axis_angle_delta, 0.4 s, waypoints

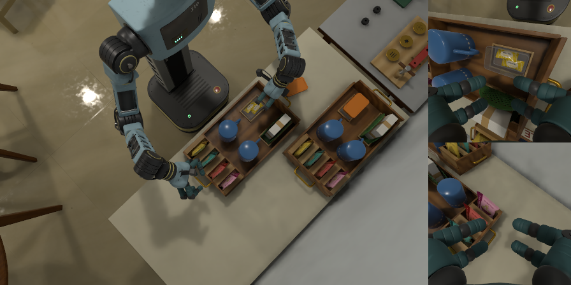R 518 -332 1002, 63 32 -71, 60 -78 19, 33, tips 19 -25 110, 19 24 109, -19 24 109, -19 -24 109. L 461 62 897, 0 -39 -92, -16 91 -39, 33, tips 19 25 110, 19 -25 110, -19 -25 109, -19 25 109. Base. Camera 569 -303 2021, -11 10 -99, 70 71 -1

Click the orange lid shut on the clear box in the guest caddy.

right position: 0.0 0.0 0.0; rotation: -0.98 0.22 -0.02 0.1; thumb: 0.0 0.1 0.0; index: 0.0 0.0 0.0; middle: 0.0 0.0 0.0; ring: 0.0 0.0 0.0
left position: 0.8 2.8 -0.2; rotation: 0.19 -0.36 -0.91 29.4; gripper: 3.3; thumb: 0.0 0.0 0.0; index: 0.0 0.0 0.0; middle: 0.0 0.0 0.0; ring: 0.0 0.0 -0.1
